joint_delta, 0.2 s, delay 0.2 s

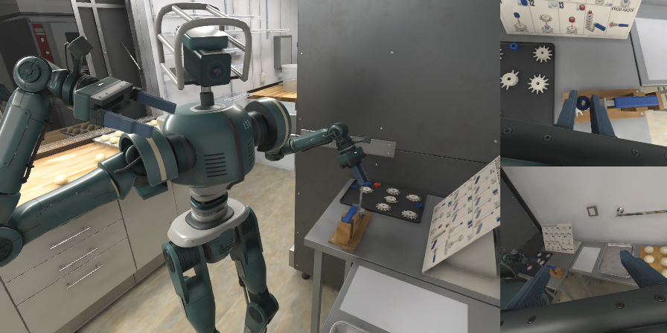R joints 43 78 42 134 -52 87 31, 230 -243 553, 67 64 -37, 67 -74 -8, 110. L joints -42 34 61 131 -112 80 -12, 281 487 164, 59 -1 -81, -2 -100 0, 20. Torso joints 487. Base. Camera 721 -463 677, -68 60 -41, 68 73 -5

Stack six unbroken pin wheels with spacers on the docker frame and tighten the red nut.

R500500500500500500500500 L499481471488478473479480 B500500500
